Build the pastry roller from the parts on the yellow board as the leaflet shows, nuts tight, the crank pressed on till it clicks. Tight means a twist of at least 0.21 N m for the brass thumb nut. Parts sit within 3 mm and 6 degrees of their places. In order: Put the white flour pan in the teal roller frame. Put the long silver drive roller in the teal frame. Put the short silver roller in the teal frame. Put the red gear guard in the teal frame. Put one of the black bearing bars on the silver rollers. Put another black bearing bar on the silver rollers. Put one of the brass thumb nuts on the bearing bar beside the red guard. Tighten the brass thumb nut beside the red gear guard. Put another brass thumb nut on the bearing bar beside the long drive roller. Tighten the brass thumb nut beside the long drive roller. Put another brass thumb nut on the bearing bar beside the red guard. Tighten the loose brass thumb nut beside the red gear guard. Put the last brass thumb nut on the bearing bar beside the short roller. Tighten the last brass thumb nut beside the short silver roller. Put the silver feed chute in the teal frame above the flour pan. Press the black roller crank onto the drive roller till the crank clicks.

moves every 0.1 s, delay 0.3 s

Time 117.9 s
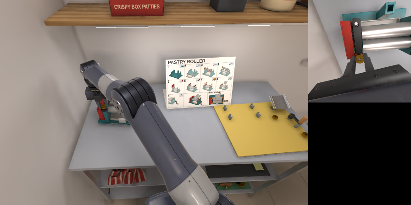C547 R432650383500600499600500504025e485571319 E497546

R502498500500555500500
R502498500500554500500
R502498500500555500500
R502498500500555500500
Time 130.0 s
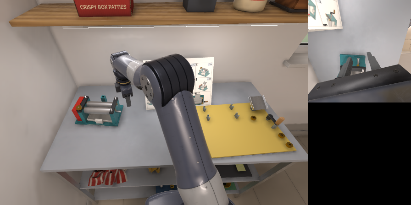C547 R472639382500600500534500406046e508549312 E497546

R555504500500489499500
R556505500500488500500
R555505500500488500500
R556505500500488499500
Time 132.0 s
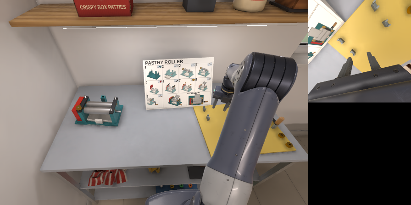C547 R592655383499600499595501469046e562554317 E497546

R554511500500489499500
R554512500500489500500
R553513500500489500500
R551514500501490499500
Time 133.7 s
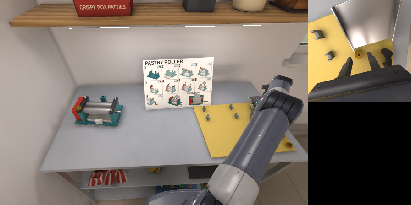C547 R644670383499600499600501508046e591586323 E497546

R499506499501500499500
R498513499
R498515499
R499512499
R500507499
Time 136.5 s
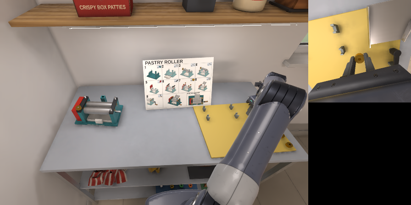C547 R629664383500600500597500524027e580569321 E497546

R446486497500487501500
R446488498500486501500
R446489498500486500500
R447489497499487500500
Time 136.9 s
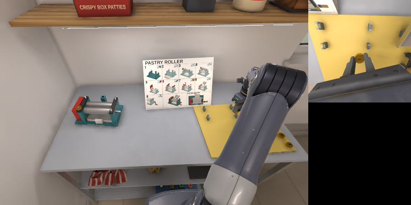C547 R606657382501600500590499543027e567556318 E497546

R446489497499486500500
R445490497500486501500
R446491497500486501500
R447491498500486500500
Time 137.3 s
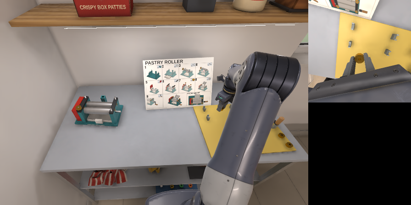C547 R582652382501600500579500561027e554548314 E497546

R446491498500486500500
R445492497500486501500
R446493497500486501500
R446493498500485500500
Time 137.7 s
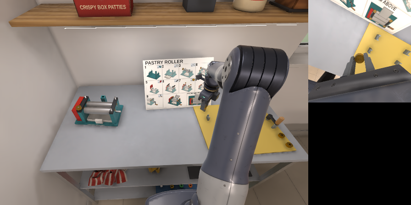C547 R558648381501600500564499577027e543544311 E497546

R447493497500486500500
R446493497500486501500
R445494497500485501500
R446495498500486501500
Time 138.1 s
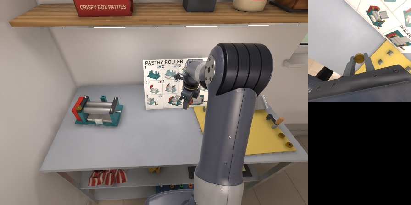C547 R535646381501600500546499589027e533542309 E497546

R446495498500486500500
R446494497500486500500
R446495497500486501500
R446496497500486501500
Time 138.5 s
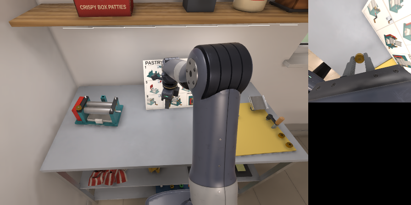C547 R511643380501600500526500597027e523542308 E497546

R447496498500487500500
R446496498500487500500
R447498497500487501500
R446499497500487501500
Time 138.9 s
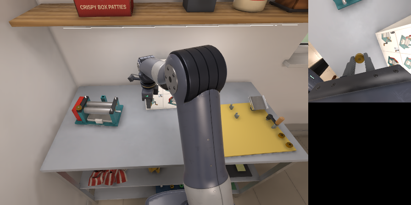C547 R486642379501600500504500600027e513545309 E497546

R447499498500487501500
R448501498500487501500
R453503497500488500500
R465506497500490500500
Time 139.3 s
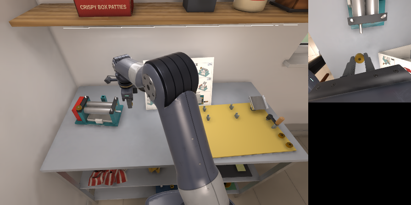C547 R462641379501600500484500599027e501552312 E497546

R479507499500493501500
R491504500500496501500
R498501499
hold
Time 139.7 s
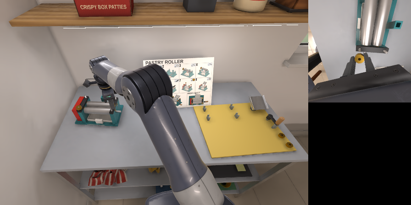C547 R444643378501600500468501595027e493559314 E497546

hold
hold
hold
R502499499
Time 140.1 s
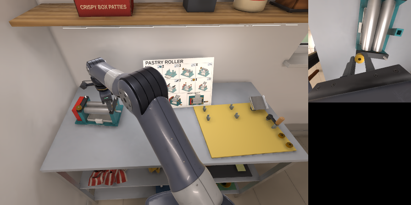C547 R443644378501600500466501594027e492560314 E497546

R503499499
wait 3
R501500499
R501502499
R502504499
R502505499
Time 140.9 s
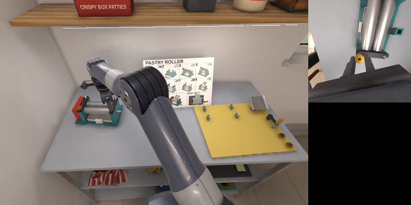C547 R443644378501600500466501594027e492560314 E497546

R501506499
R501507499
R501506499
R501504500501504501500
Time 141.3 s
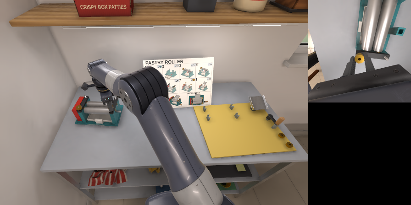C547 R443647378501600500466501594027e492560315 E497546

R501502499501523501500
R501501499500544500500
R501501499500553500500
R501501499500555500500
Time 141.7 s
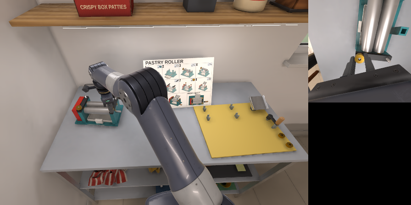C547 R443649378500600500473500596027e492561315 E497546

R501501499500555500500
R501501499500555501500
R501501499500556501500
R501501499500555500500
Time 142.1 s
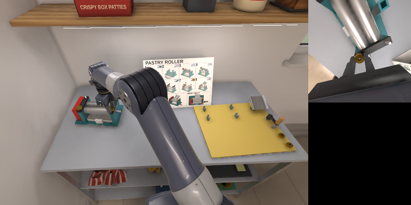C547 R443649378501600500548500587027e491561315 E497546

R501501499500555500500
R501501499500555501500
R501501499500555501500
R501501499500555500500
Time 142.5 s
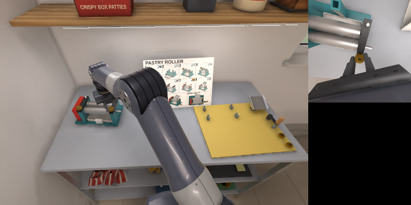C547 R443649378501600500597499523027e491561315 E497546

R501501499500556501500
R501501499500555501500
R501500499500555500500
R501500499500555500500
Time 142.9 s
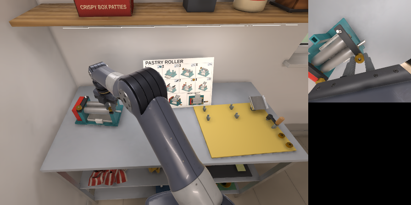C547 R443649378501600500588499452027e491561315 E497546

R501500499500555501500
R502500499500555501500
R502500499500555500500
R502500499500552500500
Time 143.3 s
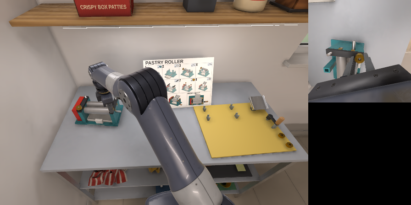C547 R443649378501600500513500401027e492561315 E497546

R501500499500531500500
R501500499500511500500
hold
hold
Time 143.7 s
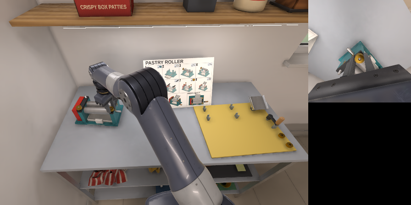C547 R443649378500600500441500419027e492561315 E497546

R501500499500500500510
R501500499500500500506
hold
hold
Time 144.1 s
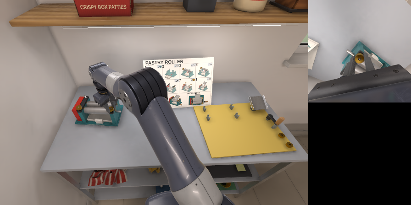C547 R443649378500600500438500422028e492561315 E497546

R501499499500496500500
R501499499500478500500
R501499499500459500500
R501499499501450500500
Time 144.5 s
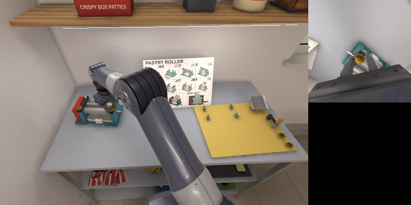C547 R443650378500600500438500421033e491561315 E497546

R501499499501448500500
R501499499500448500500
R501499499500448500500
R501499500500448500500
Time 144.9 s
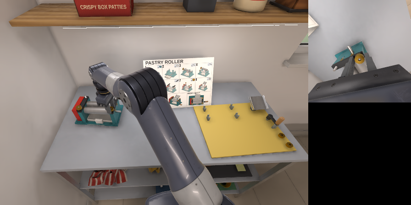C547 R443650378501600500494500400033e492561315 E497546

R501499499500449500500
R502499499500449500500
R501499499500449500500
R501499499500448500500
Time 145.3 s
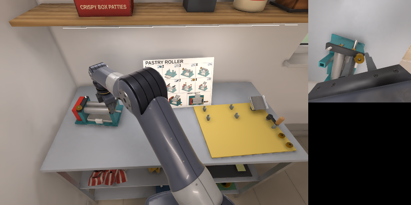C547 R443650378500600500559500420033e492561315 E497546

R501499499500449499500
R501499499500449500500
R501499499500449500500
R501499500500448500500
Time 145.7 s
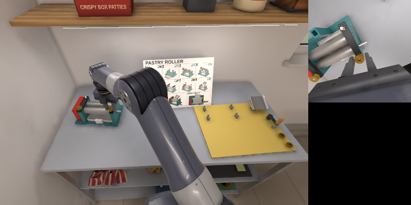C547 R443650378500600500600500495033e492561315 E497546

R501499499500448500500
R501499499500449500500
R501498499501448500500
R501499499501448500500
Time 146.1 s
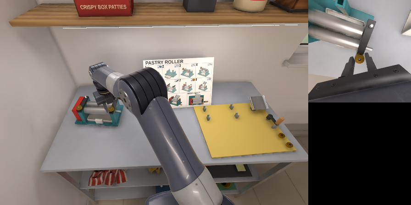C547 R443650378500600500574500567033e492561315 E497546

R501499499500448500500
R501499499500449500500
R501499500500449500500
R501499499500448500500
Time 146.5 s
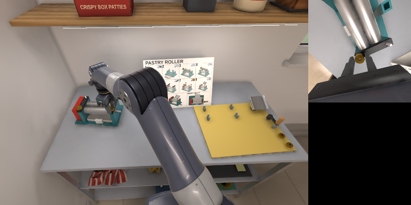C547 R443650378500600500505500600033e492561315 E497546

R501499499501448500500
R501499499501449500500
R501499499500452500500
R501499499500470500500
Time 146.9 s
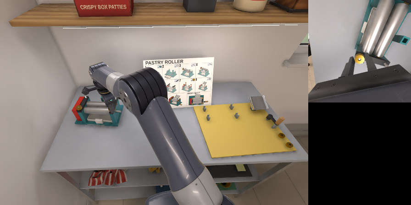C547 R443650378500600500433500574033e492561315 E497546

hold
hold
R501499499500500500467
hold
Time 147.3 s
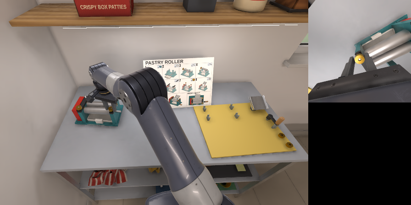C547 R443650378500600500404500527033e492561315 E497546

hold
hold
R501499499500504500500
R501499499500522500500
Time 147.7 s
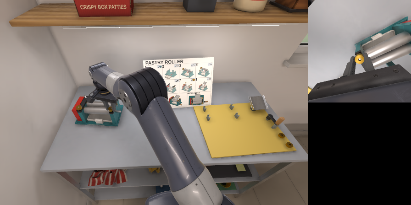C547 R443649378500600500404500527026e492561315 E497546

R501499499500541500500
R501499499500550500500
R501499499500552500500
R502499499500551500500
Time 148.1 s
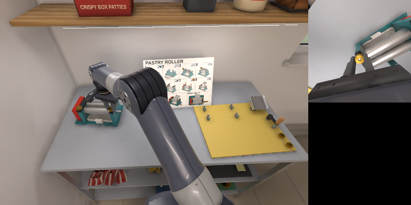C547 R443649378500600500412500548025e492561315 E497546

R502499499500551500500
R502499499500552500500
R502499499500552500500
R502499499500552500500
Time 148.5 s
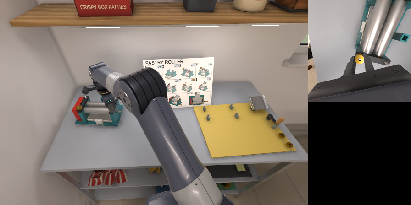C547 R443650378500600500471500596025e492561315 E497546

R502499499500552500500
R502499499500551500500
R501499499500552500500
R501499499500552500500
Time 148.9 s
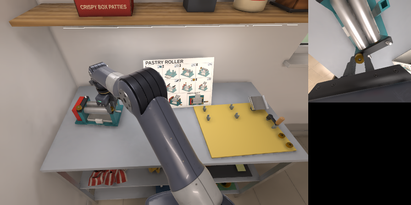C547 R443650378501600500548500588025e492561315 E497546

R501499499501551501500
R501499499501551501500
R501499499500551500500
R501499499500552500500
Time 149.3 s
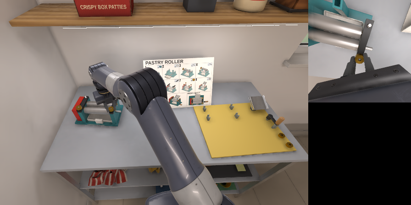C547 R443650378501600500593499537025e491561316 E497546

R501499499500552501500
R501499499500551501500
R501499499500552500500
R501499499500552500500
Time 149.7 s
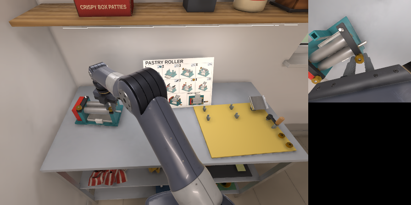C547 R443650378501600500588499452025e491561315 E497546

R501499499501552501500
R501499499501552501500
R501499499500551500500
R501499499500551500500
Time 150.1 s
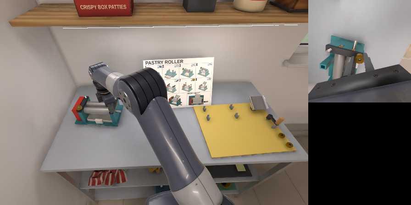C547 R443650378501600500528500404025e491561315 E497546

R501499499501548500500
R501499499501530500500
R501498499501510500500
hold
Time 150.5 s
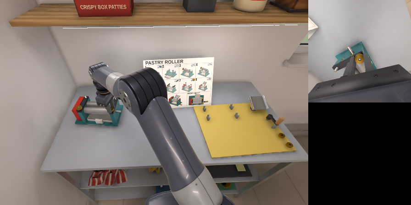C547 R443650378501600500453500412025e491561315 E497546

hold
hold
hold
hold
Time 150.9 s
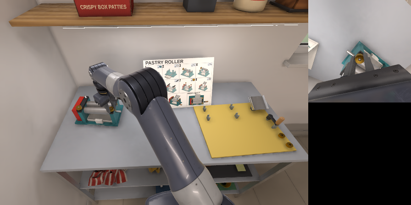C547 R443650378501600500438500421025e492561315 E497546

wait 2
R501498499500500500510
R501498499500500500508
R501498499
hold
R501499499501488500500
R501499499501468500500
R501499499500453500500
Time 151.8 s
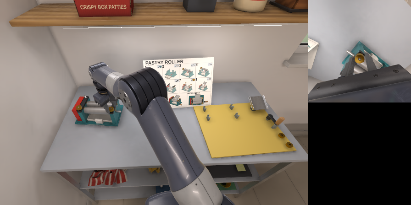C547 R443649378501600500438500421033e492561315 E497546

R501499499500449500500
R501499500500449500500
R501499499500449500500
R501500499500448500500
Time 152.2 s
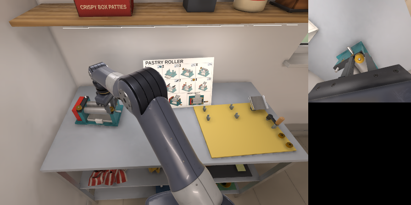C547 R443649378501600500486500401033e492561315 E497546

R501499499500448500500
R501499499500448500500
R501499499500448500500
R501499499500449500500
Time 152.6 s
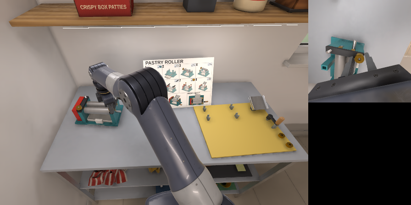C547 R443649378500600500560500420033e492561315 E497546

R501499499500449500500
R501499500500449500500
R501499500500448500500
R501499499501448500500
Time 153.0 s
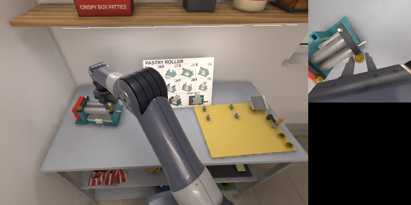C547 R443649378500600500599500485033e492561315 E497546

R501499499501449500500
R501499499500449499500
R501499499500448499500
R501499499500449500500
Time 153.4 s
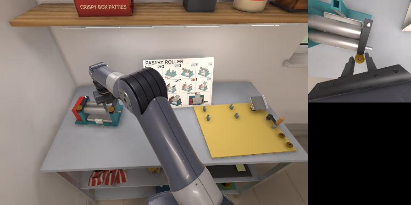C547 R443649378500600500580500560033e492561315 E497546

R502499499500449500500
R501499499500448500500
R501499499500449500500
R501499499500449500500
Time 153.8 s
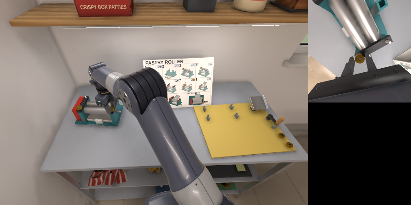C547 R443649378500600500514500599033e492561315 E497546

R501499499501449500500
R501499499501449500500
R501498499500448500500
R501499499500448500500
